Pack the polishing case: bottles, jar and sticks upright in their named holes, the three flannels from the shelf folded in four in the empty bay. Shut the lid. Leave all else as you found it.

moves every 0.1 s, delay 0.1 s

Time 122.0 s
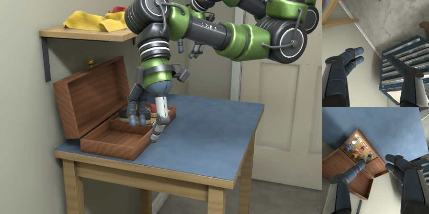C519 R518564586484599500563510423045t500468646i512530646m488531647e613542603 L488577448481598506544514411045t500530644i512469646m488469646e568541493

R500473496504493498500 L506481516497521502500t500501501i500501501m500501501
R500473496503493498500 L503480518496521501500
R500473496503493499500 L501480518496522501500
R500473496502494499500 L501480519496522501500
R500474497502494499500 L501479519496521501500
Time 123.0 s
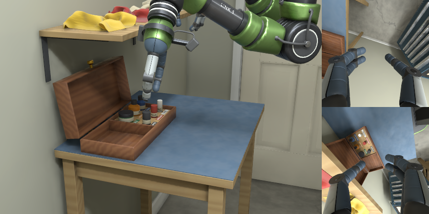C519 R516541583486599504577513437045t500468646i512530646m488531647e600540597 L489560463483598506480502402044t500531645i512470647m488470647e577542498

R497474497500494500500 L499476520496521501500
R496474498501494500500 L497472522496521501500
R493474498501494500500 L495469524497522501500
R490475498501495500500 L493465526497522500500
R487477499500496500500 L491463528497522500500
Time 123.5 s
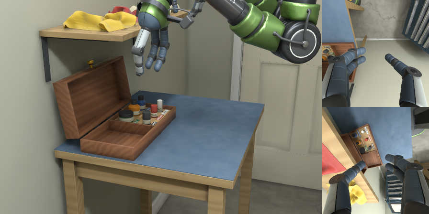C519 R513530582486599504582514444045t500468646i512530646m488531647e591538594 L487548473484599505450497413044t500531645i512470647m488470647e575542498

R484480499501496500500 L490461528497521500500
R482482500501496500500 L490460529497521500500
R481484500501497501500 L490460530497521500500
R480485501500497501500 L489461531497522500500
R479486501 L487463534497522501500
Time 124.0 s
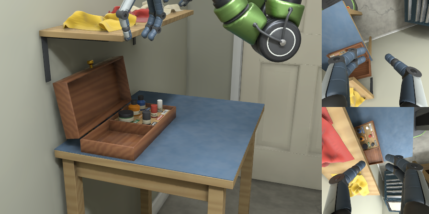C519 R504523581486599504585515449045t500468646i512530646m488531647e581535590 L482532485486599505425493434044t500531645i512470647m488470647e562540498

R478487502500498501500 L485466539497522501500
R478487501501498501500 L482470544497521502500
R478488501501497502500 L479474548498521503500
R479488501 L479478548498519503500
R482489502500498501500 L481481545498517503500
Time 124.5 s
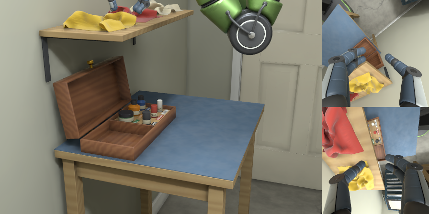C519 R494518581484599505586516452045t500468646i512530646m488531647e572530589 L473519503485599505409488461044t500531645i512470647m488470647e548536502

R485490501500498501500 L484485538499514502500
R489493501 L488488529499511502500
L494492517500507501500
L498496508
R501498500
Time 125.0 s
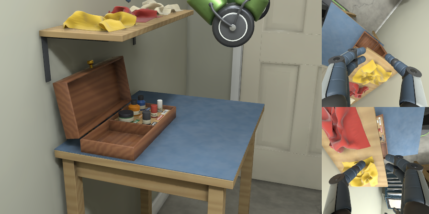C519 R489515581484599505587517453045t500468646i512530646m488531647e568528588 L467515515484599505404486475044t500531645i512470647m488470647e541533506

hold
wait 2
L502499501
hold
L503498501
L504498501
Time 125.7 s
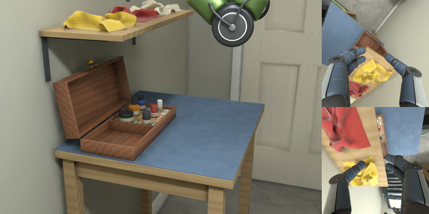C519 R489515581483599505587517453045t500468646i512530646m488531647e568528588 L467515515484599506404486476044t500531645i512470647m488470647e541533506

hold
hold
hold
L501499501
hold
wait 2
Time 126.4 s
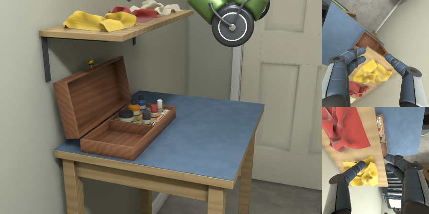C519 R489515581483599505587517453045t500468646i512530646m488531647e568528588 L468514515484599506404486476044t500531645i512470647m488470647e541533507

hold
R496503502500497499500t500502500i500499500m500498500 L500501506501501499500t500501500i500499500m500499500
R490506503499494498500t500503500i500498500 L497503512502503498500
R483510504499491496500t500509498i500493499m500493499 L493506520504505496500
R478512504498489495500t500503500i500498500m500498500 L490508525505506495500
R475513505498488495500t500499500 L489509527505507494500
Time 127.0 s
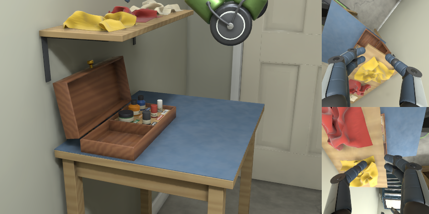C519 R484518582487599502591513461035t500474645i512526646m488526646e565527590 L465516520488599510403491480045t500532645i512469647m488469647e539532508

R475514505497487495500 L488509528505507494500
R475513505497487495500m500501500 L489508528505507494500
R476514504497487495500m500501500 L489509528506506494500
R477515504498487495500 L489508527506507494500
R480518504498489496500 L489509527506507494500
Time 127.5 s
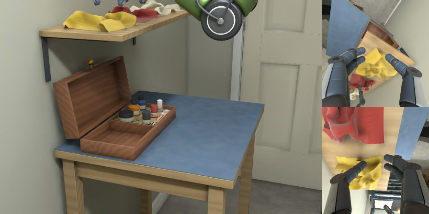C519 R472524583496600497598503480039t500471645i512527646m488528646e559523593 L460521532499598518401501489046t500532645i512469647m488469647e534529510

R487522503499493497500 L490510527506507494500
R494525501 L491512526505506494500
R499527497 L494517522
R500524493 L497522517502502499500
R500516486 L501525512
